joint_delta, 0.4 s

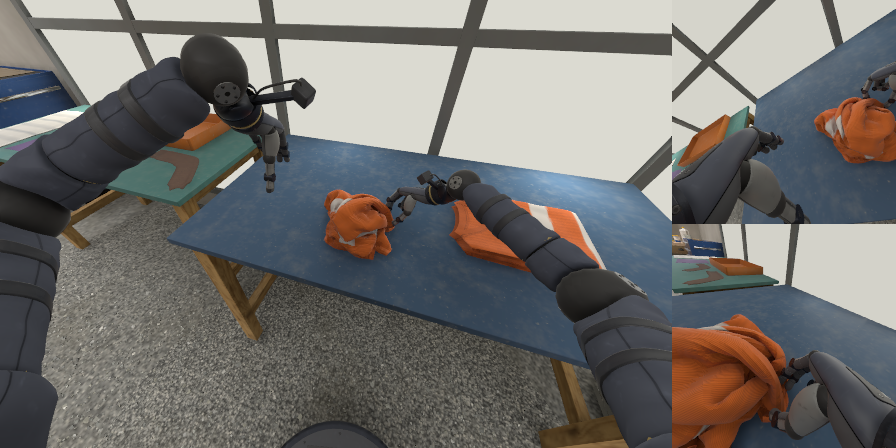R joints 66 30 -61 60 90 -53 6, 693 -125 838, -17 47 -87, 94 34 0, 34, tips 15 22 124, 24 71 125, 6 71 125, -10 40 66, -21 39 59. L joints 93 41 -66 106 66 -97 58, 559 159 1065, 0 0 -100, -100 0 0, 96, tips 15 12 123, 21 -106 124, 4 -106 125, -13 -107 122, -28 -104 102. Torso joints 606. Base. Head 4 43. Camera 133 6 1323, 73 5 -69, 7 -100 0

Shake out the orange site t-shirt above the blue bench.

R500500500499500499499490t500505500i500495500m500495500r500500500l500500500
